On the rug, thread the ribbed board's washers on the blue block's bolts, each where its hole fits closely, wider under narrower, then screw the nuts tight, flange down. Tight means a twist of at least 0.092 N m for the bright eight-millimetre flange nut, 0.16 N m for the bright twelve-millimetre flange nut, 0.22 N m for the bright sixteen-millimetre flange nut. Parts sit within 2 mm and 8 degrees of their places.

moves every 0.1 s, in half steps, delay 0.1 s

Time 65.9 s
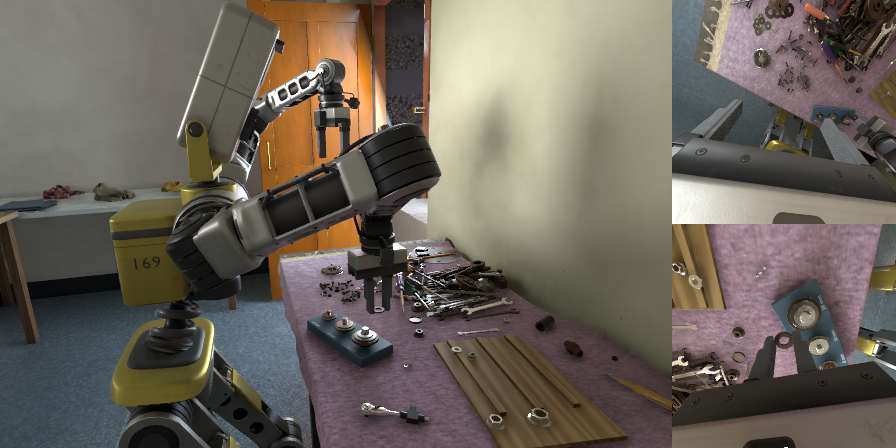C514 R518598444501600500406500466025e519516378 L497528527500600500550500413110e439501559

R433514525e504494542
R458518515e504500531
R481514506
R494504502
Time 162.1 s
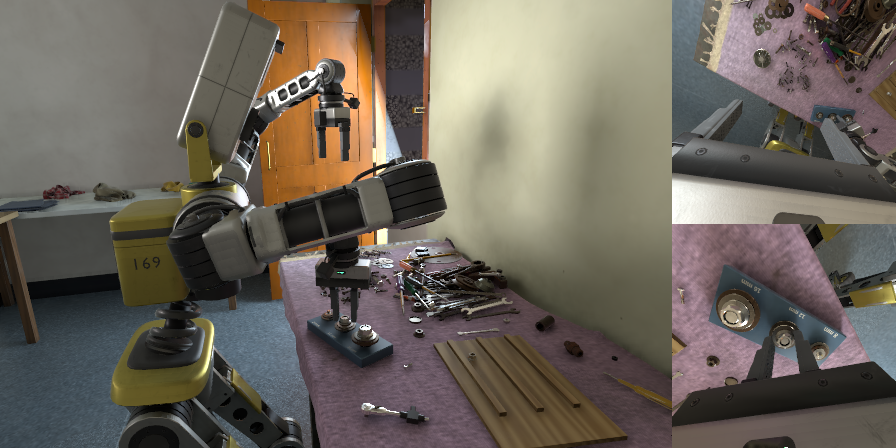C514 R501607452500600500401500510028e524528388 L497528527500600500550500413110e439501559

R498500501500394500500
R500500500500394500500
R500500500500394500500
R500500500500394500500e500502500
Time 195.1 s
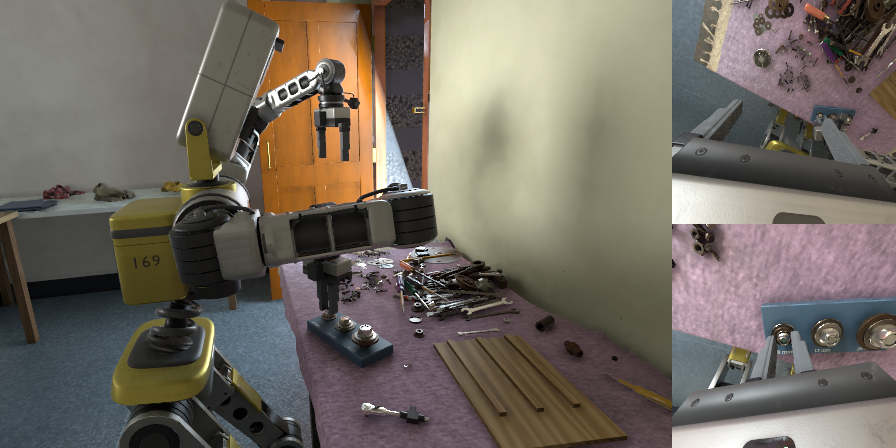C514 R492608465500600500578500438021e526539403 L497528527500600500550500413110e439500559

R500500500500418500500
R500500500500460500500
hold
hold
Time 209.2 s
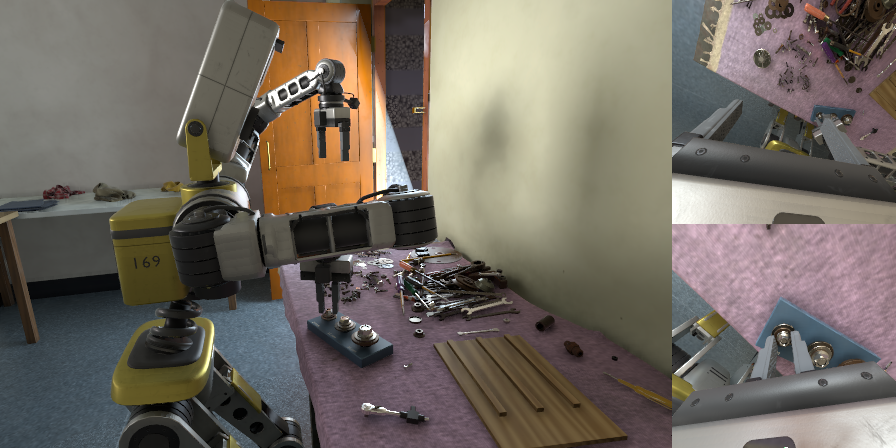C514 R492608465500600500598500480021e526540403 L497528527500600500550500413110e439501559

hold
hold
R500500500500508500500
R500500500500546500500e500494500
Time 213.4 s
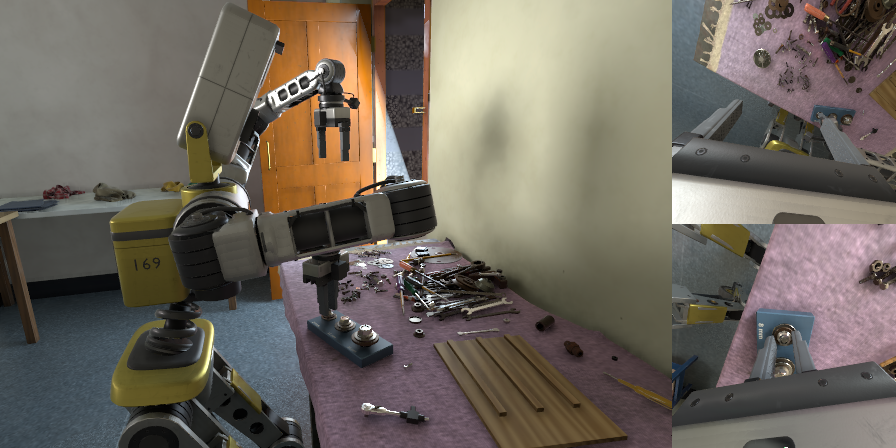C514 R492608465500600500559500580023e525535403 L497528527500600500550500413110e439501559

R491428484
R488426477
R484432472
R486446477
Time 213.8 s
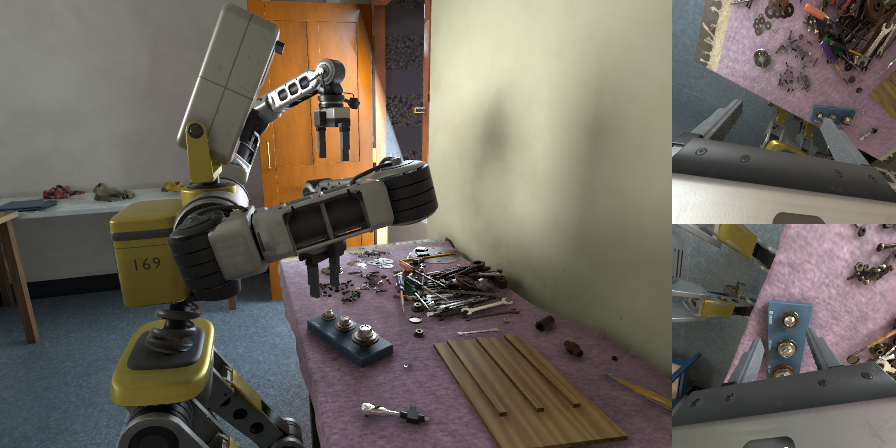C514 R490592462500600500559500580060e524528398 L497528527500600500550500413110e439501559

R491464484
R496482491
hold
R500500500
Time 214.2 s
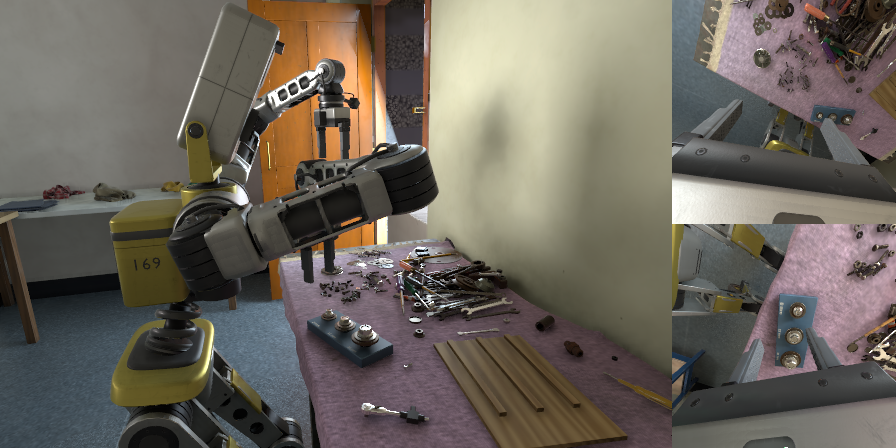C514 R488584458500600500559500580060e523523395 L497528527500600500550500413110e439501559

hold
hold
hold
hold
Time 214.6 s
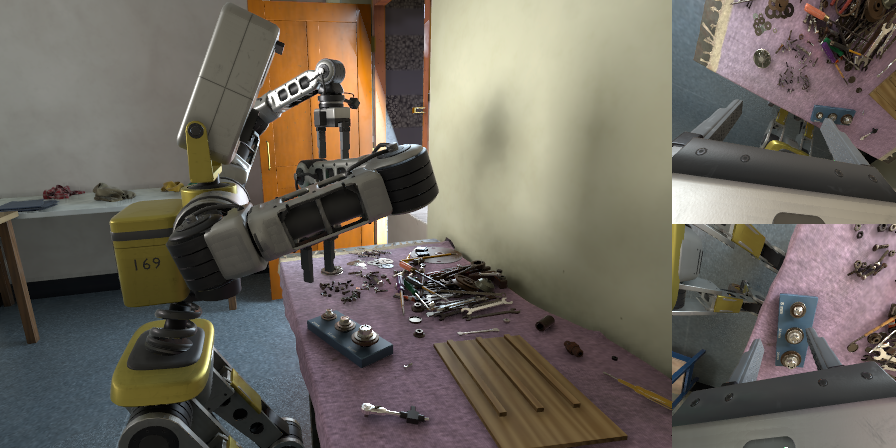C514 R488584458500600500559500580060e523523395 L497528527500600500550500413110e439501559

hold
hold
hold
hold
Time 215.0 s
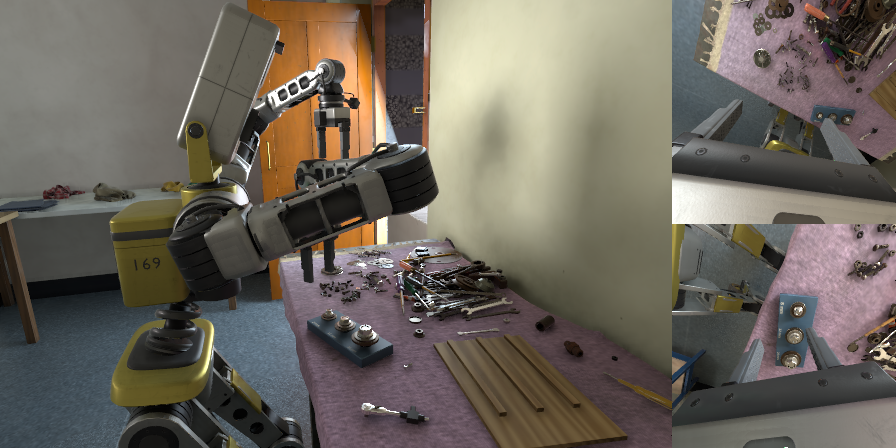C514 R488584458500600500559500580060e523523395 L497528527500600500550500413110e439501559

done
